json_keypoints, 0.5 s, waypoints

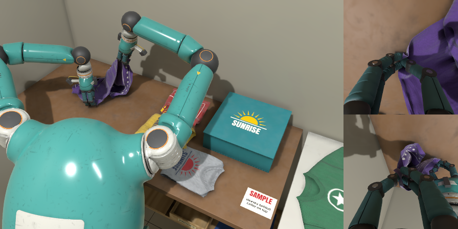R 578 10 189, 35 27 -90, -90 36 -24, 0, tips 0 -5 147, 12 7 148, -12 5 147. L 475 153 17, -1 -1 -100, 99 12 -1, 0, tips 0 8 145, 12 -3 146, -12 -2 147. Base. Camera -488 -357 897, 73 12 -68, 16 -99 0
{"right": {"points": [536.5, -23.0, 296.4, 587.3, 5.9, 191.1, 569.3, 13.2, 186.3], "thumb": [0.0, -4.8, 146.6], "index": [11.5, 6.9, 148.5], "middle": [-11.5, 4.7, 146.8]}, "left": {"points": [476.9, 154.1, 137.0, 485.3, 154.4, 16.9, 465.4, 152.0, 17.1], "thumb": [0.0, 7.9, 145.1], "index": [11.5, -3.4, 146.3], "middle": [-11.5, -2.0, 147.0]}, "base": [0.0, 0.0, 0.000]}

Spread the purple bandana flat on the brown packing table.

{"right": {"points": [536.9, -23.0, 296.2, 588.0, 5.8, 191.0, 569.5, 13.3, 186.0], "thumb": [0.0, 13.3, 136.9], "index": [11.5, -9.7, 140.3], "middle": [-11.5, -7.2, 140.6]}, "left": {"points": [477.2, 155.3, 140.6, 485.2, 155.8, 20.5, 465.3, 153.4, 20.8], "thumb": [0.0, -7.0, 138.0], "index": [11.5, 7.6, 141.1], "middle": [-11.5, 10.9, 140.5]}}
